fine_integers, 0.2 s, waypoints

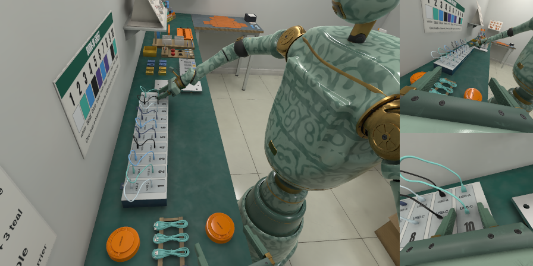R 547 -543 66, 83 -4 -56, -5 -100 0, 50. L 409 312 227, 22 -95 -21, -97 -23 -1, 110. Base. Camera 532 495 717, -17 -73 -66, -99 15 9
54733,-54274,6592,27484,-685,14656,5019,40857,31185,22744,15412,-12333,12605,11000,0,0,0

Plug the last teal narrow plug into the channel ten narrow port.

52140,-53939,8450,27508,-681,14592,5017,40814,31153,22712,15247,-12454,12630,11000,-2,2,0
